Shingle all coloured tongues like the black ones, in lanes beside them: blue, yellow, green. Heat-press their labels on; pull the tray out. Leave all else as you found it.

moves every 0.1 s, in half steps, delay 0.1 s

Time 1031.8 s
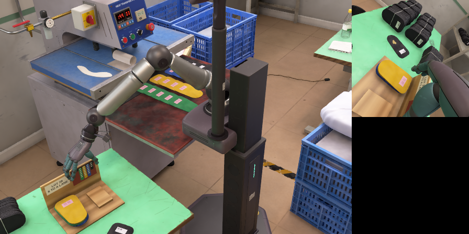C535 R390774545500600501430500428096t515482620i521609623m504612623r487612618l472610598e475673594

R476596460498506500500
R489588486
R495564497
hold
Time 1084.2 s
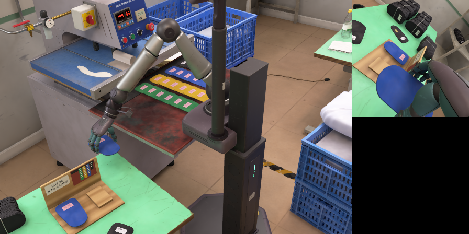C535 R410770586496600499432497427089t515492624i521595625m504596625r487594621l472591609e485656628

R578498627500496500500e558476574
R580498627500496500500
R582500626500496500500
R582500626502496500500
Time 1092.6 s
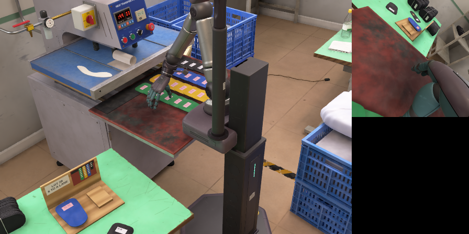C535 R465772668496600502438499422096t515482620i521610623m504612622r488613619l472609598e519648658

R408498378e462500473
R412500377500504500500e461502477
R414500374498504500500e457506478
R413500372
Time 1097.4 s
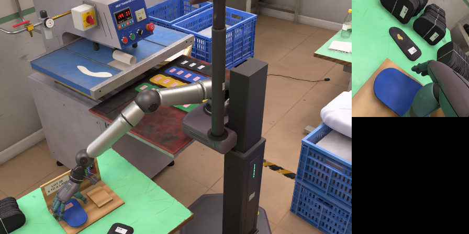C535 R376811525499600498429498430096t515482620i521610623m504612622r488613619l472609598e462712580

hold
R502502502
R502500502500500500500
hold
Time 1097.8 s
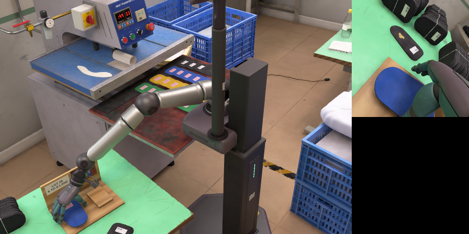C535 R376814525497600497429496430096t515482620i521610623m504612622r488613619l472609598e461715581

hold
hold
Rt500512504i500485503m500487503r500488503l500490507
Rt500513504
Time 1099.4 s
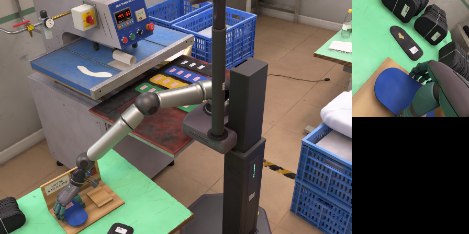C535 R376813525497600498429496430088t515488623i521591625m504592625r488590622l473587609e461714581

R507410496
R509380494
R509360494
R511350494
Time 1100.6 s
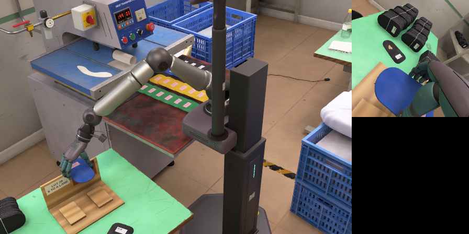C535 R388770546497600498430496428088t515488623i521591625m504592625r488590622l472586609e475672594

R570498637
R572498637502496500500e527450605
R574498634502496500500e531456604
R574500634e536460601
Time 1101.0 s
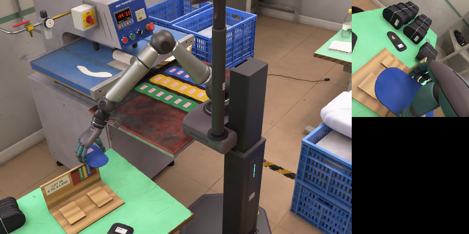C535 R399770568496600499432496427088t515488623i521591625m504592625r488590622l472586609e479662612

R576500634502496500500e540466598
R576500634e545470593
R577498631502496500500e552472586
R579498631e556474577
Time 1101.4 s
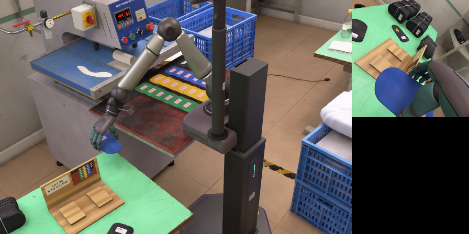C535 R411770589496600499433497426088t515488623i521591625m504592625r488590622l472586609e486656629

R583498628500496500500e558476568
R585500628500496500500
R587500628500496500500
R587500628502496500500
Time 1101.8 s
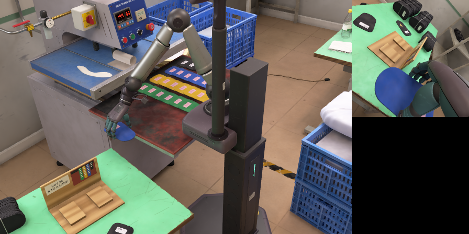C535 R424770610496600500435497424088t515488623i521591625m504592625r488590622l472586609e495651641

R588500625502496500500
R590498623
R592498622502496500500e553484518
R594498622e548486515
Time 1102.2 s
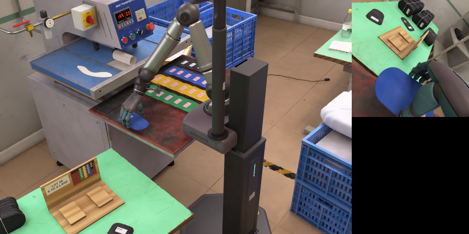C535 R438770630495600500436497423088t515488623i521591625m504592625r488590622l472586609e505648648

R597500619502496500500e544490514
R599500617
R603500616502496500500
R602498614
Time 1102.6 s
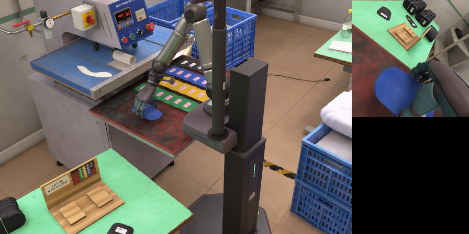C535 R453770649495600501438497422088t515488623i521591625m504592625r488590622l472586609e513647651

R606498611502496500500
R607500609
R611500606502496500500
R613500604
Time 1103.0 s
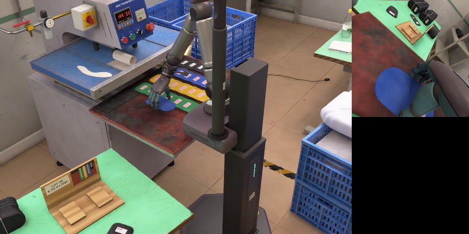C535 R470770667495600501439498421088t515488623i521591625m504592625r488590622l472586609e519646654

R616500601502496500500
R617500597e521512535
R621500594
R624498590502498500500
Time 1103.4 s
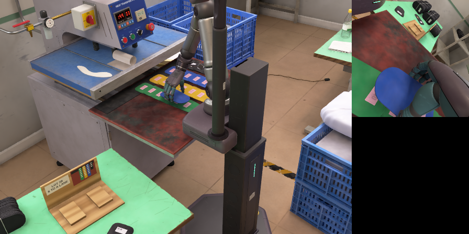C535 R488770684494600502441498420088t515488623i521591625m504592625r488590622l472586609e524648659

R627498587502496500500
R629500582
R632500578500496500500
R633500575
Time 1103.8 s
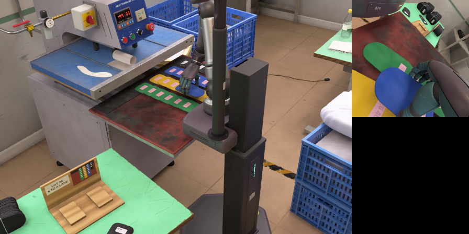C535 R508770698494600503442498419088t515488623i521591625m504592625r488590622l472586609e528650666

R636500571502498500500
R637500564502498500500e536528546
R638506560e550532545
R636516557e573538549
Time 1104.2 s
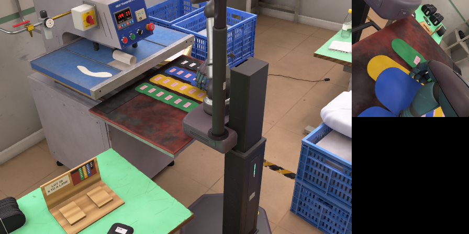C535 R530770709493600503443498418088t515488623i521591625m504592625r488590622l472586609e535654673

R616534548e591544547
R579554537e590548543
R541560522e574544534
R515550511e552534524
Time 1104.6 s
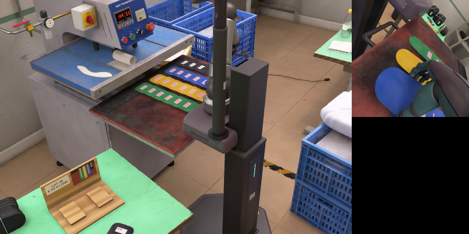C535 R547776717493600502443498418088t515488623i521591625m504592625r488590622l472586609e547661681

R503530505e531520512
R500514500
hold
hold
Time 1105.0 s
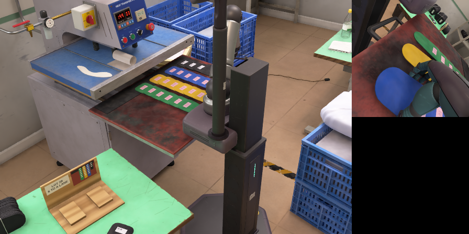C535 R548782718493600503443499418088t515488623i521591625m504592625r488590622l472586609e554665684

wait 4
R497500496
hold
hold
R499498496
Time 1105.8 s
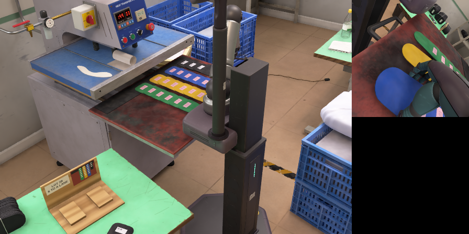C535 R548782718493600503443499418088t515488623i521591625m504592625r488590622l472586609e554665684

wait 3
Rt500503501i500498500m500499500
Rt500499500i500499500m500499500e508500498
R500498498t500498499i500502500m500502500r500502500l500502500
Rt500496498i500504500m500505500r500505500l500504500
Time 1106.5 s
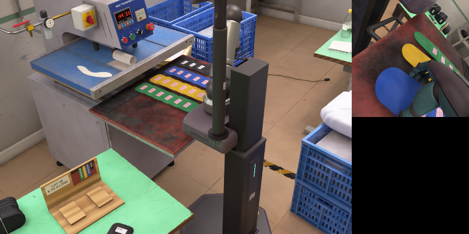C535 R548782718493600503443499418090t515487623i521592625m504592625r488590622l472586609e554665684

Rt500491495i500514500m500517499r500517500l500512496
Rt501489493i500519496m500518497r500517497l500520490
Rt500495497i500514496r500515496
Rt500502501r500508497l500510494
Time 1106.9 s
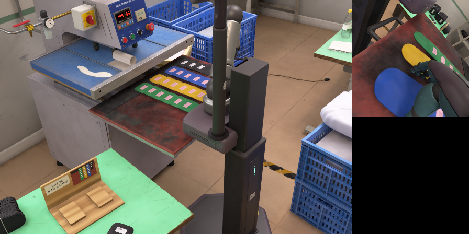C535 R548782718493600503443499418096t516478617i521608623m504609624r488607620l472602603e555665683

R500496498t502505503l500504497
R502494498t501504502e511498496
R502486498t502502501e515494491
R503478495
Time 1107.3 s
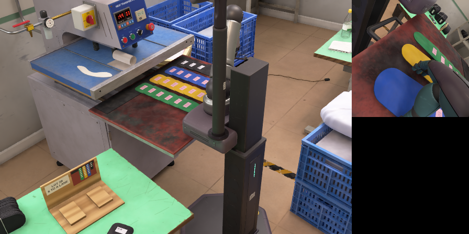C535 R548781718493600503443499418096t517482620i521611621m504612622r487613618l472609599e555665683

R503466493498506502500t498500500
R500458492497518507500
R496452489496530511500
R489452488495540515500
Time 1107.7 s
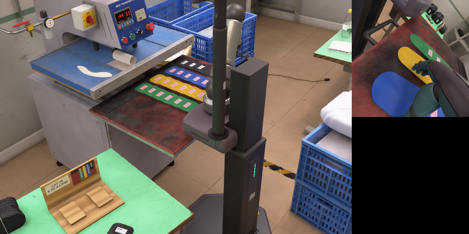C535 R548776717492600502439497421096t515482620i521611621m504612622r487613618l472609598e557663681

R482456483495544515500
R474462483495544515500
R465470480495544515500
R461476479495544517500
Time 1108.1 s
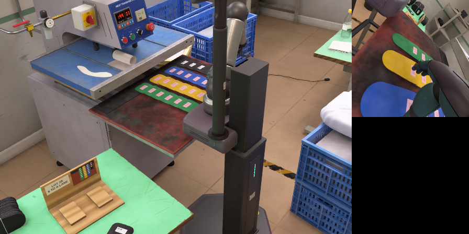C535 R545769715484599503423489437096t515482620i521611621m504612622r487613618l472609598e559659675

R457482478493544518500
R456488476493544518500
R453492477495544517500
R453492477495544515500
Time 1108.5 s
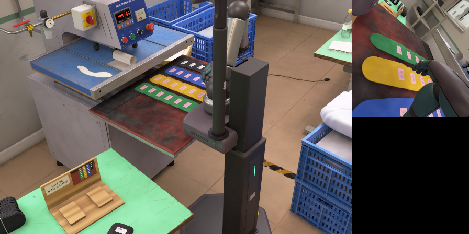C535 R538766712476597504411480458096t515482620i521611621m504612622r487613618l472609598e560656670

R453492477495544515500
R455492478495544515500
R455494476495544517500
R453494477495544517500
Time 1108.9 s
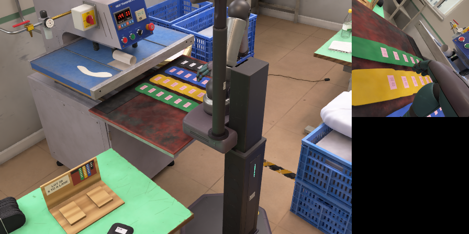C535 R530765709469595508406471482096t515482620i521611621m504612622r487613618l472609598e560653665

R453494477495544517500
R453494477495544517500
R453494477495544517500
R453494477493544516500
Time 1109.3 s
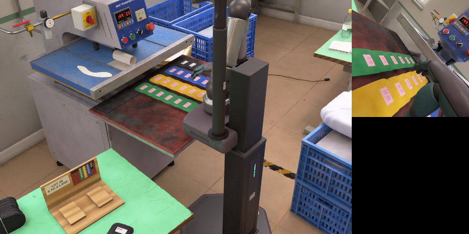C535 R522764706463592514408462506096t515482620i521611621m504612622r487613618l472609598e560650660

R455494478493544516500
R457494478495546515500
R462494481495544517500
R470496484495544515500e490494492
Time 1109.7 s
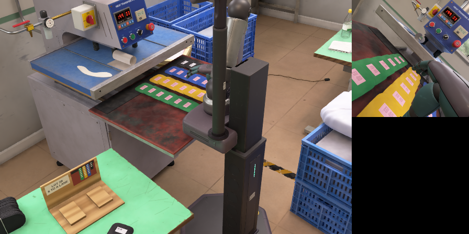C535 R514763703459589521416455530096t515482620i521611621m504612622r487613618l472609598e559648656

R481498487494536513500e487498498
R490500492498524509500
R495500497499512504500
hold
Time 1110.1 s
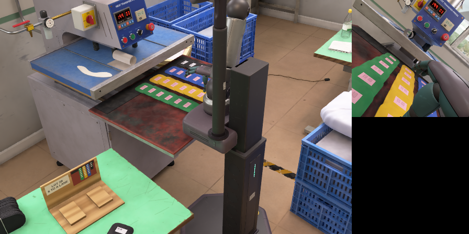C535 R511763701458587527426450546096t515482620i521611621m504612622r487613618l472609598e558648655

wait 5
R500500500
hold
hold
B497500499
B489501498
B477502496
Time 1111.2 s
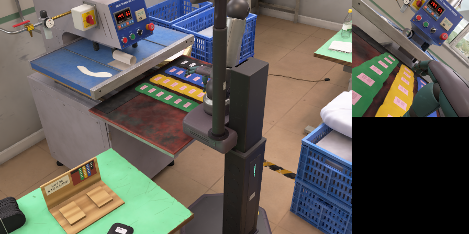C535 R511763701458587527427450547096t515482620i521611621m504612622r487613618l472609598e558648655

B465504493
B454505491
B446506489
B439507488
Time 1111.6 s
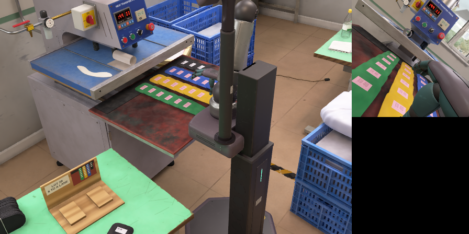C535 R521763692458587528428450548096t515482620i521611621m504612622r487613618l472609598e567648645

B435507487
B433507487
B434507487
B436507488
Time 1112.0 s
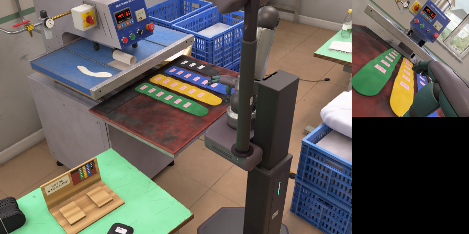C535 R542763672459587529430450551096t515482620i521611621m504612622r487613618l472609598e586648624

B441507488
R500500500 B448506490
B457505491
B467503494
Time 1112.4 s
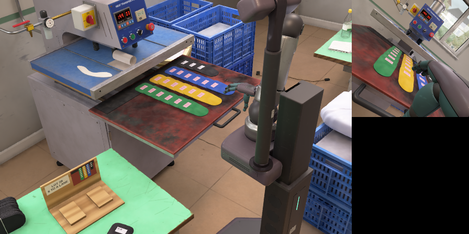C535 R561763653460586531432450553096t515482620i521611621m504612622r487613618l472609598e603648603

B479502496
B491501498
hold
hold
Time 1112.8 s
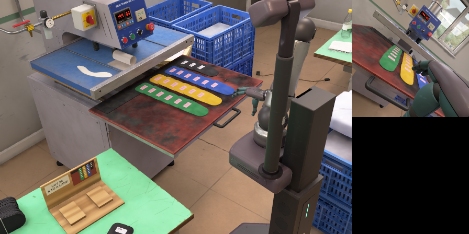C535 R568763645461586531432450554096t515482620i521611621m504612622r487613618l472609598e609648595

hold
hold
hold
hold
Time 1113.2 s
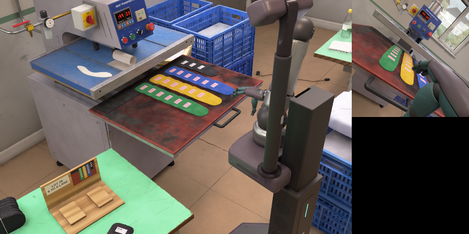C535 R567763646461587531432450554096t515482620i521611621m504612622r487613618l472609598e609648595

hold
R502512498t500510504i500490504m500489503r500489503l500491506
R502524498t500512504i500489504m500488503r500488503l500490507
R502530498i500490503m500489502l500490506e520522537
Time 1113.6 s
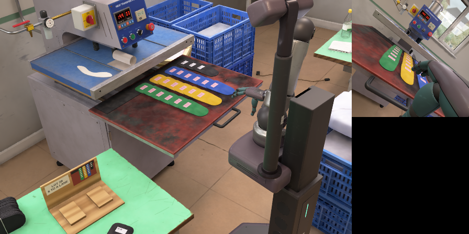C535 R568764645461587531432450554096t515486622i521606623m504607624r487607620l472605601e609648595

R502528498t500506501i500491501m500487500r500487501l500494503e507518537
R501524496i500486501m500488500r500487500l500490504e483516546
R499524494498500500500i500488500m500489500r500488500l500495502e442514567
R499520496t500501500i500495500m500495500r500495500l500496501e400516581
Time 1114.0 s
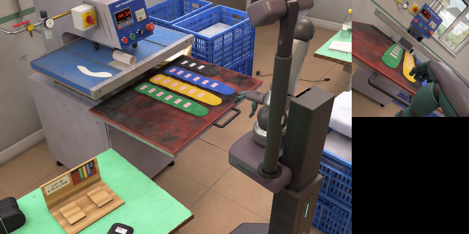C535 R568768645460586531432450554081t515495624i521591626m504591625r488591621l473591609e611651601

R500518498500500500500t500512500i500497500m500497500r500497500e378522585
R502518500t500507501m500499500r500499500e379532579
R502518500t500504500m500499500e383542576
R504532497t500501500e362576597
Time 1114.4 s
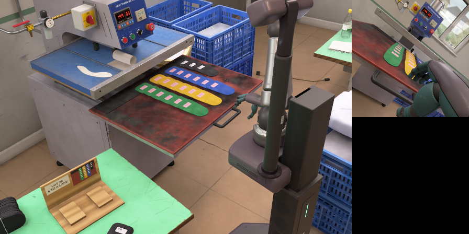C535 R568772645460586531433450554069t515503625i521586625m504587625r488587621l474586610e595655615

R505546497t500505500i500498500m500499500e343614613
R505562495502500498500i501500500e342650617
R505570495i500498500m500499500e361668603
R505574493t500503500m500499500e390668583
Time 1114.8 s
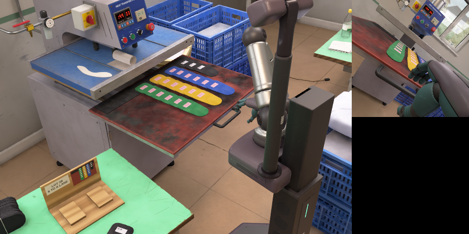C535 R568779644460586531433450554064t515507625i521585625m504586625r488587621l474586610e573670631

R505576493t500500499i500501500m500501500l500501500e419660563
R499576496m500501500e443636544
R492574502500502500500t500499500e463608530
R485560509l499502499e474568515
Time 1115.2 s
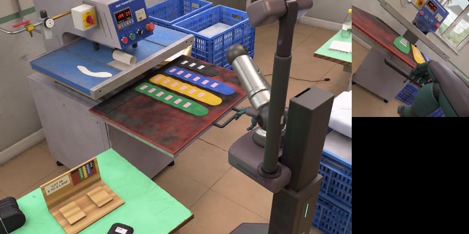C535 R569791644461587531432450554064t515508624i521586625m504587625r488587621l473586610e558695643

R482538512l499503499
R478518514
R477504517
R465500527
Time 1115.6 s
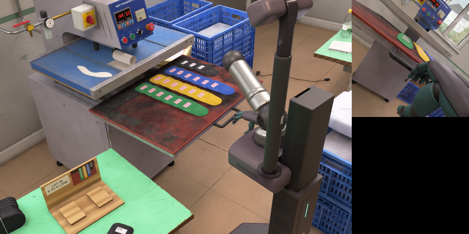C535 R566798646461587531433450555064t515507624i521586625m504587625r488587621l473586610e554704645

R449498541
R424504560500500498500m500505501
R398506582m500509502
R382508595i500505500r500504500
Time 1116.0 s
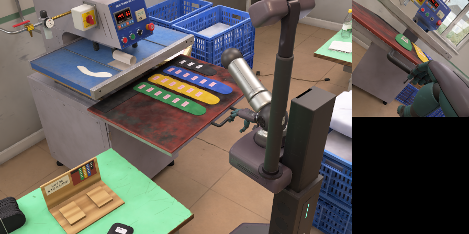C535 R559797651460586533434449555057t515507624i521582626m505577623r488584621l473586610e551699642

R375508600i499506500m499512503r499505500l499503499
R375506600i499506500m499513503
R375504598i499505500m499512502r499504500
R377504598i500504499m499513501r500502500
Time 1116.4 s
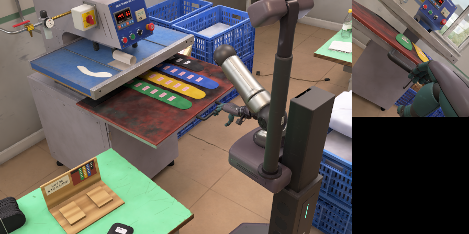C535 R541797666460586533434449554062t515507624i521586626m505582625r487587621l473586610e543691634

R377504598m499513500r500501500
R377502598m498514500r501500500
R377502598r500499500
R377502598m498514500
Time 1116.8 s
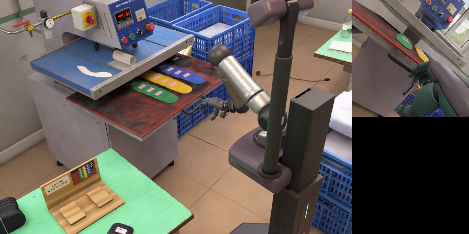C535 R523797681461586532433449554063t515507624i521588625m505583625r488588621l473586610e537688628

R377502598i500501500m498514500r500499500
R377502598m498514500r500499500
R379500598i500500501m498515500
R381500597i500498500l499503499
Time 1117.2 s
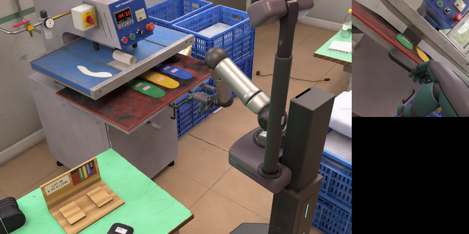C535 R505797695461586532433449554064t515507624i521589625m504584625r487587621l473587610e533690626

R382500595i500498500e491540514
R387500590m498515500e496544519
R394500584
R405500578m498515500
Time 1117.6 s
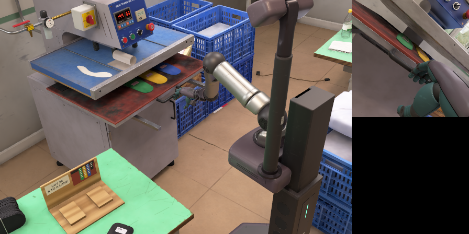C535 R487798709461586532433449554064t515507624i521587625m504585625r487587621l473587610e531696628

R412498573
R423498564
R430498559
R439498553
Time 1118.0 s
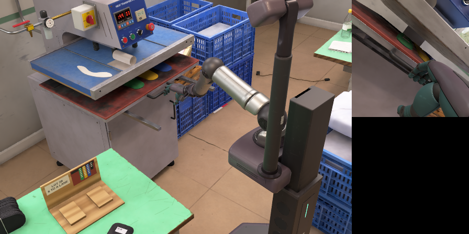C535 R474798720461586532433450554065t515507624i521587625m504587626r487587621l472587610e530704631

R448498545
R457498539
R464498532m498512500
R473498526
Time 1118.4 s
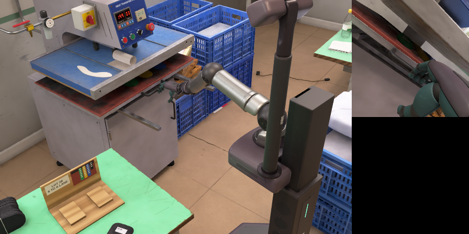C535 R466798726461586532433450554065t515507624i521587625m504587626r487587621l472587610e531712633

R480498520
Rm499510499
R492500510
Rl500504499
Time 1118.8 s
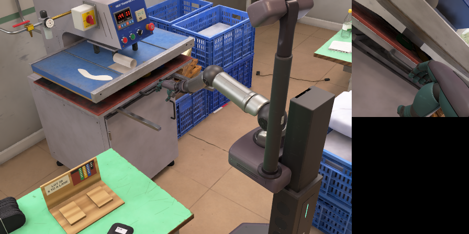C535 R463797729460586532433449554062t515507624i521587625m504583625r487587621l472587610e531715634

Rm498517500
Rm498518500
Rm498519501l500501500
Rm498520501
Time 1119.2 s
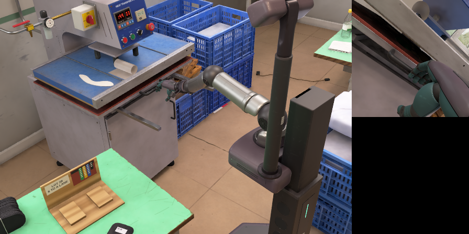C535 R463797729460586533434448554062t515507624i521586625m504582625r487587621l472590609e531716634

Rm498521500l500499500
Ri501501501m498521500l500499500
Rt500503500i500496500m498509501r500496500l500497500
R498496502498500498500t500512500i500488500m499492501r500488500l500487500
